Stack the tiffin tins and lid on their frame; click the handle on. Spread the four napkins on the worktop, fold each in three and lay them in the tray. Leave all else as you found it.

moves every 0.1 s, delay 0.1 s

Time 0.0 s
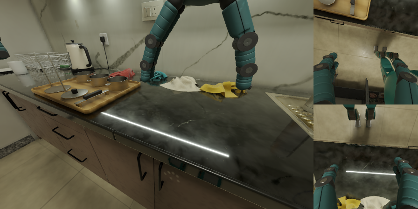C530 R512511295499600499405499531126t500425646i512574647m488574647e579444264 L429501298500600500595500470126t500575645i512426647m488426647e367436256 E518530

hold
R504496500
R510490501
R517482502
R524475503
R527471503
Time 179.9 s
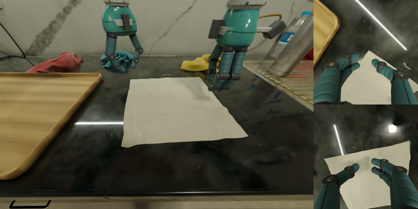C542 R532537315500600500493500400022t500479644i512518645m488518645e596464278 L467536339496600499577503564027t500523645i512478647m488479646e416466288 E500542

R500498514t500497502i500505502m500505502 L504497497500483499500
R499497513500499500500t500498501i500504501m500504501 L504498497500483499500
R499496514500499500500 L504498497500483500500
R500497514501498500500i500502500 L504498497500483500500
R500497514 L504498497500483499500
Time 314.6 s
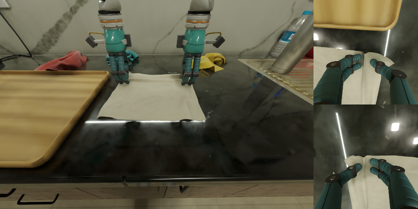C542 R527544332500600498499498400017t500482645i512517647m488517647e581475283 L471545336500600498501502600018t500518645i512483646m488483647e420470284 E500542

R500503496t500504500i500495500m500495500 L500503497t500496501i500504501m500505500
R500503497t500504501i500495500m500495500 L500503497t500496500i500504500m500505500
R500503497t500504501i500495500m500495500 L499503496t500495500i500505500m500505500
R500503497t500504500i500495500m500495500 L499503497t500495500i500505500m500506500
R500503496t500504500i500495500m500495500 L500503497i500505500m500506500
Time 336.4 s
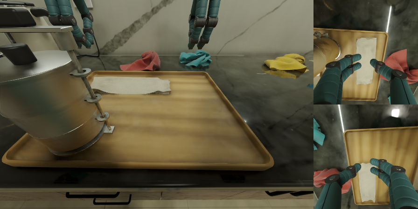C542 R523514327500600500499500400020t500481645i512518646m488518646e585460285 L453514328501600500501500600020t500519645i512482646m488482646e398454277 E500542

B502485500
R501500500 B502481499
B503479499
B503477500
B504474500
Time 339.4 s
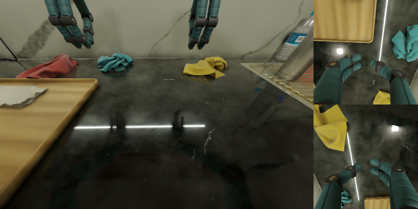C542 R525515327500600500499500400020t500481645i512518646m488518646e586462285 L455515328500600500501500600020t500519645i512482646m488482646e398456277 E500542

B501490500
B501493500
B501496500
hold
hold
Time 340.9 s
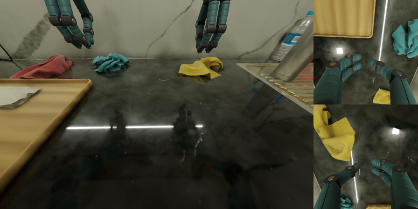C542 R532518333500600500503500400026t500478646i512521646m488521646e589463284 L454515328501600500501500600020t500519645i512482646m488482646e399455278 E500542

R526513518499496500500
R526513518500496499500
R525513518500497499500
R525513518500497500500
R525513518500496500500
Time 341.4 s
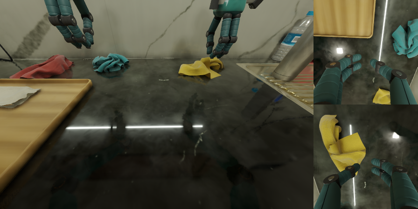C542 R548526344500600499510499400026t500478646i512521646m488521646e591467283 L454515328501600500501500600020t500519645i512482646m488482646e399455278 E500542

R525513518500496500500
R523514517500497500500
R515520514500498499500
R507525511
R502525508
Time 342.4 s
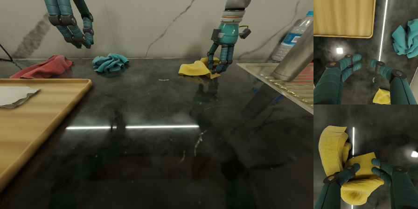C542 R559545355501600498515498401026t500478646i512521646m488521646e581476285 L454515328501600500501500600020t500519645i512482646m488482646e399455278 E500542

hold
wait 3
R499500500
R499501500
hold
hold
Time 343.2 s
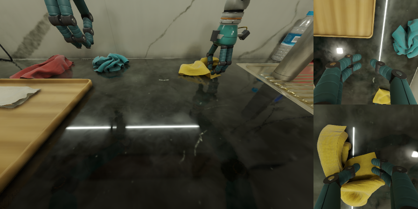C542 R559546355501600499515498401026t500478646i512521646m488521646e581477285 L454515328501600500501500600020t500519645i512482646m488482646e399455278 E500542

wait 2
R500501500
R500503500
R500503500
R500503500
hold
R500503499
hold
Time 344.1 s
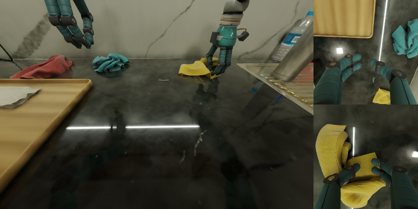C542 R559547355501600499515499401025t500478645i512521646m488521646e580478285 L454515328501600500501500600020t500519645i512482646m488482646e399455278 E500542

hold
hold
Rt500504500i500496500m500496500
R501503498
R501503497
R501502496t500504500i500496500m500496500
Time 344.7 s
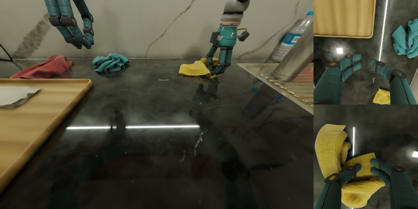C542 R559547355501600499515499401019t500482645i512518646m488518646e581478285 L454515328501600500501500600020t500519645i512482646m488482646e399455278 E500542

R501502496t500503501i500496501m500496501
R501502497t500503501
R501503497t500504500i500496500m500496500
R501503496t500505500i500494500m500495500
R501503496t500505500m500495500
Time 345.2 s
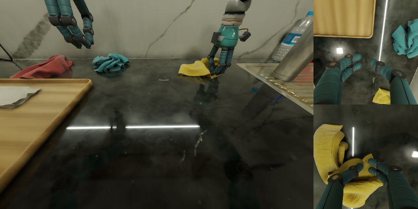C542 R559547353501600499515499401009t500487645i512513647m488512646e583478285 L454515328501600500501500600020t500519645i512482646m488482646e399455278 E500542

R501503497t500504500i500495500m500496500
R501503498t500504500i500495500m500495500
Rt500504500i500495500m500495500
Rt500504500i500495500
R500503499t500504500i500495500m500495500
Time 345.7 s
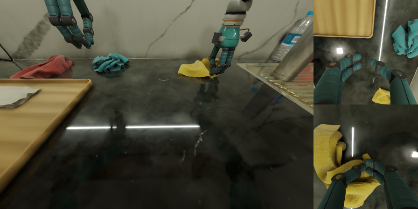C542 R559547352501600499515499401000t500492645i512506647m488506647e585478284 L454515328501600500501500600020t500519645i512482646m488482646e399455278 E500542

Rt500505500i500494500m500495500
Rt500502499i500498499m500499499
Rt500510495i500491496m500493497
Rt500519490i500484492m500487493
Rt500523487i500480490m500484492
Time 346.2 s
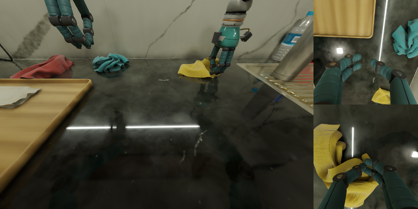C542 R559546352501600499515499401000t500494646i512505647m488501646e585478284 L454515328501600500501500600020t500519645i512482646m488482646e399455278 E500542

hold
hold
Rt500517490i500487493
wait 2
R500496498 L500499500
R500492496
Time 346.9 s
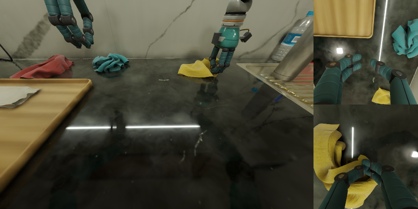C542 R559547352501600499515499401000t500499644i512499645m488500645e585478284 L454515328501600500501500600020t500519645i512482646m488482646e399455278 E500542

R499485495500501501500
R498480493
R497474491501501500500
R495470489501502500500
R493469488500502501500t500496502i500506502m500504502
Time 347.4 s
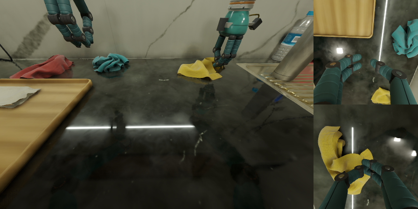C542 R558536348500600500514500401000t500499644i512498645m488500645e591474282 L454515328501600500501500600020t500519645i512482646m488482646e398455278 E500542

R490470487500502501500
R488472487500502500500i500505501
R487472487499502500500m500502500
R486472486499502500500t500498500
R486472486500502500500e501484500
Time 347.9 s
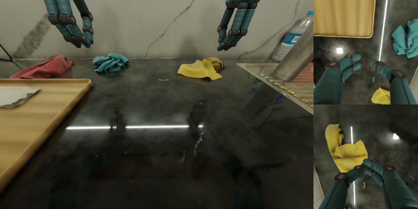C542 R553521342500600500510500401000t500497645i512502646m488503646e596466281 L454515328501600500501500600020t500519645i512482646m488482646e399455278 E500542

R486472486500502500500e500483500
R487472486499502500500t500499500m500501500
R486473486499502500500
R486472487500502500500
R486472487500502500500
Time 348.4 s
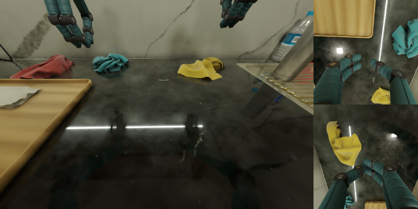C542 R544504333500600500506500400000t500497644i512502646m488503646e596458281 L454515328501600500501500600020t500519645i512482646m488482646e399455278 E500542

R486471486499502500500
R486472486499502500500t500498500e496477499
R487473487500502501500e496473497
R489476488e496476497
R490479490500501500500t500498500i500503501e496479497
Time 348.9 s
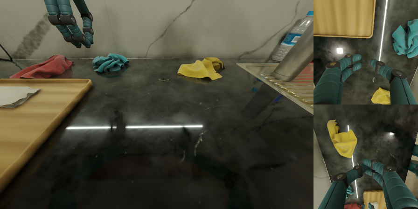C542 R537488326500600500502500400000t500497643i512502645m488503645e594448280 L454514328501600500501500600020t500519645i512482646m488482646e399455278 E500542

R493487493i500504501e496487499
R495489496500501500500t500498500m500502501
R498494498t500497500
hold
hold
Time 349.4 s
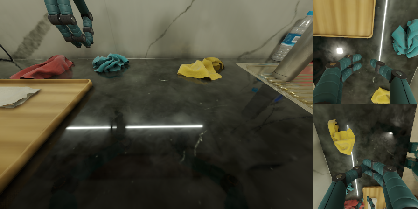C542 R534482323500600500501500400000t500496643i512502645m488503645e592441279 L454515328501600500501500600020t500519645i512482646m488482646e399455278 E500542

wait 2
Rt500503499i500498499m500498499
Rt500510495i500491496m500492496
R500500501t500517490i500485492m500486492
Rt500510495i500490496m500491496
Rt500503499i500497499m500498499
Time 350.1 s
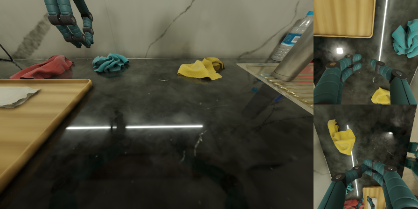C542 R534482323500600500501500400000t500496642i512503645m488503645e592441279 L454515328501600500501500600020t500519645i512482646m488482646e399455278 E500542

Rt500496502i500502501m500503501
Ri500502501
R501502501t500495501i500503501m500503501
R503506503500499500500t500488502i500511501m500511502
R506512506t500480502i500519501m500519502
R508517509500498500500t500481502i500519501m500519501
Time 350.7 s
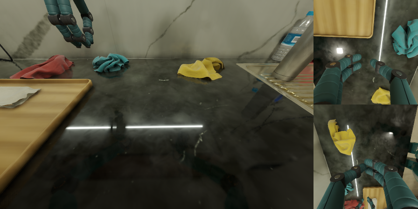C542 R534483324500600500501500400000t500491643i512506646m488507646e592442279 L454515328501600500501500600020t500519645i512482646m488482646e399455278 E500542

R511523511499497500500t500488501i500513500
R513528514499496500500i500506500m500506499
R514530515500496500500t500499500
R514530515500495500500t500501500m500500499
R514530516500495500500i500499500m500499500
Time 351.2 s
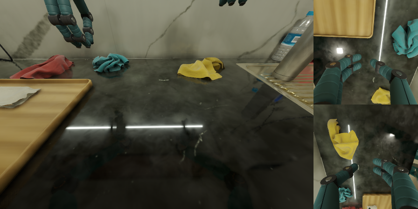C542 R541496330500600499507499400035t500473645i512525647m488525647e594449280 L454515328501600500501500600020t500519645i512482646m488482646e399455278 E500542

R514531516500496500500e501512501
R514531516500496499500t500501500
R514531515500496500500
R514532515500496500500t500501500m500499500
R514530516500496500500t500501500
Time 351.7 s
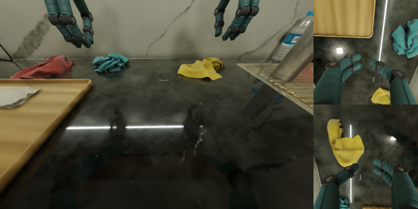C542 R548514339500600498516498401033t500474645i512524647m488524647e594458281 L454515328501600500501500600020t500519645i512482646m488482646e399455278 E500542

R514530515500496500500
R514531515500495499500
R511532514501496500500
R506534511501498500500
R503532509
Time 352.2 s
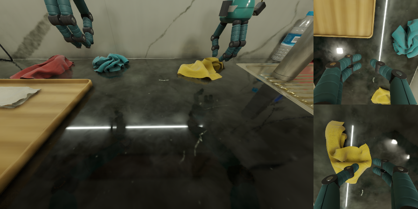C542 R556531347500600498523498403031t500475645i512524647m488523647e591467283 L454515328501600500501500600020t500519645i512482646m488482646e399455278 E500542

R500528507
R499522505
R499516503
R500509502
R500504501
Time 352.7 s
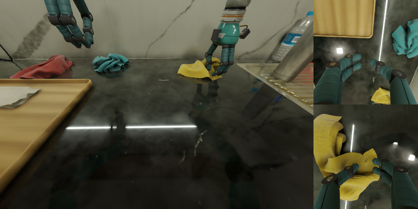C542 R556545351500600498524498403031t500475645i512524647m488523647e586475284 L454515328501600500501500600020t500519645i512482646m488482646e399455278 E500542

hold
hold
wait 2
R500501500
R500502500
R500503499
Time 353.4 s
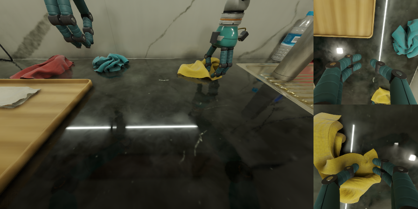C542 R556546351500600498524498403031t500475645i512524647m488523647e585475284 L454515328501600500501500600020t500519645i512482646m488482646e399455278 E500542

R500503500
R500504500
hold
hold
hold
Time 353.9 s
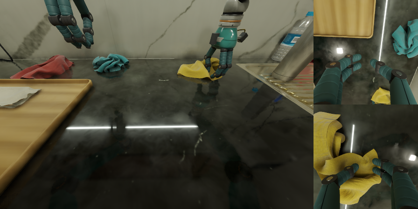C542 R556547351500600498524498403031t500475645i512523647m488523647e585476284 L454515328501600500501500600020t500519645i512482646m488482646e399455278 E500542

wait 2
Rt500505500i500495500m500495500
R500503498
R501503497i500495500m500495500
R501503497t500505500i500495500m500495500
R501503497t500505500i500495500m500495500
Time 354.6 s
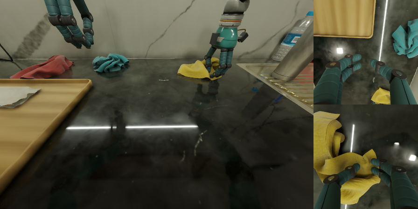C542 R556547350500600499524499403025t500478645i512520647m488519646e586476284 L454515328501600500501500600020t500519645i512482646m488482646e399455278 E500542

R501503496t500505500i500495500m500495500
R502503496t500505500i500495500m500495500
R502503496t500505500i500495500m500496500
Rt500505500i500495500m500495500
R501503497t500506500i500495500m500495500
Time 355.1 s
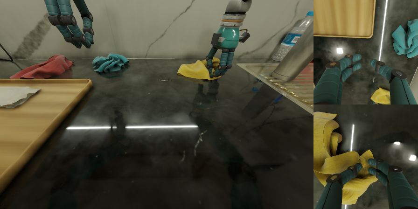C542 R557547349500600499524499403013t500483646i512513647m488513646e588476283 L454515328501600500501500600020t500519645i512482646m488482646e399455278 E500542

R502503496t500506500i500495500m500495500
R502504496t500506500i500495500m500495500
R501504496t500506499i500495500m500495500
R501504495t500506499i500495500m500495500
Rt500506499i500494500m500495500
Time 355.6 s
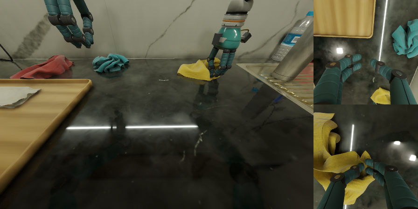C542 R557547348500600499524499403000t500489646i512506647m488506647e590476282 L454515328501600500501500600020t500519645i512482646m488482646e399455278 E500542

Rt500505498i500496499m500497499
Rt500515493i500490495m500490495
Rt500523488i500484491m500484491
R501504498t500525487i500482491m500482491
Ri500483491
Rm500484492
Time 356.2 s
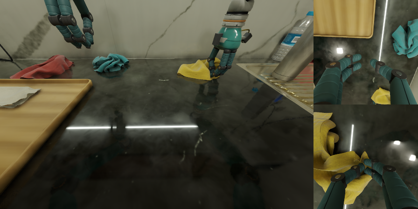C542 R557547347500600499524499403000t500490646i512503647m488503646e590476282 L454515328501600500501500600020t500519645i512482646m488482646e399455278 E500542

hold
hold
R500489497500502500500 L500497500501500500500
R500479493500503500500
R499474493500504500500
R498478493500504500500
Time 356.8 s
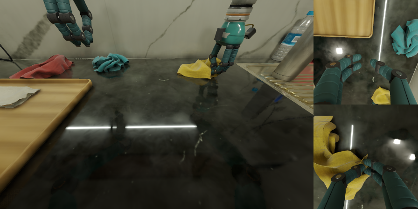C542 R557543346500600499522499402000t500491646i512503646m488502646e593473281 L454514328501600501502499600020t500519645i512482646m488482646e398455278 E500542

R499486496
R500496499
hold
hold
hold
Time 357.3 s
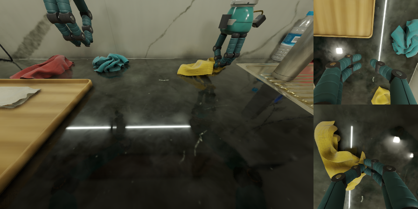C542 R557536344500600499518499402000t500491646i512503646m488502646e595470281 L454514328501600501501499600020t500519645i512482646m488482646e398455278 E500542

hold
R500502500
R500503499
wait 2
R498496498500501500500
R496491496
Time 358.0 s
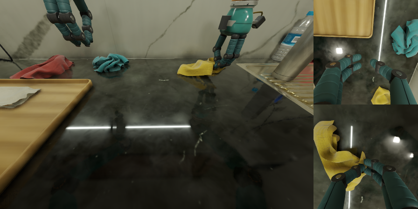C542 R557536344500600499518499402000t500491646i512503646m488502646e595471281 L454514328501600501501499600020t500519645i512482646m488482646e398455278 E500542

R493485495500501500500
R492481493500502500500
R489475491500503500500
R487471489500503500500
R487469488500503500500e501482500
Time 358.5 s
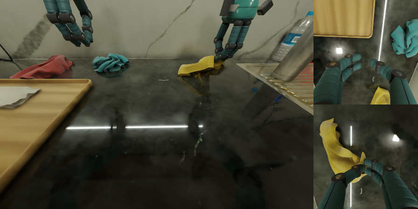C542 R553527340500600500514500401000t500491646i512503646m488502646e596466280 L454514328501600501501499600020t500519645i512482646m488482646e398455278 E500542

R487469488500503500500
R487470488499503500500
R486470488499503500500
R486469489500503500500
R487469489500503500500
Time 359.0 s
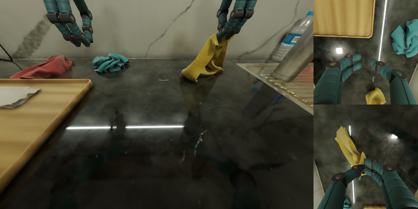C542 R545510334500600499509499400000t500491646i512503646m488502646e596458280 L454514328501600501501499600020t500519645i512482646m488482646e398455278 E500542

R487470488500503500500
R487470488500503500500
R487469488500503500500e494482500
R487470488499503500500e493481500
R488474490e493484500
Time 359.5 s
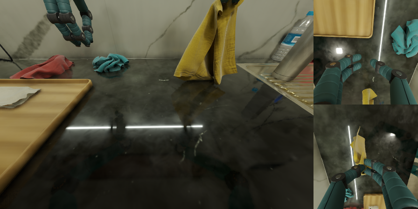C542 R538493327501600500503500400000t500491646i512503646m488502646e594449280 L454514328501600501501499600020t500519645i512482646m488482646e398455278 E500542

R491479492500502500500e494484498
R493484494e496485497
R495488496500501501500e497487497
R498496498 L500502500
R500498500
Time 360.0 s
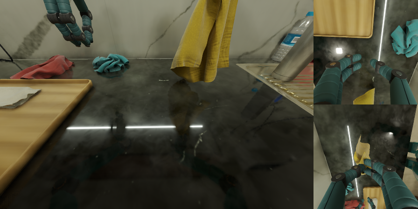C542 R533482323500600500500500400000t500491646i512503646m488502646e591441279 L454514328501600501501499600020t500519645i512482646m488482646e398455278 E500542

hold
hold
hold
hold
R500500501
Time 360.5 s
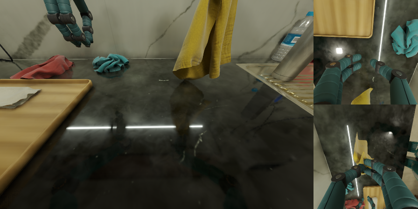C542 R533481323500600500500500400000t500491646i512503646m488502646e591440279 L454514328501600501501499600020t500519645i512482646m488482646e398455278 E500542

R500499501
hold
hold
hold
hold
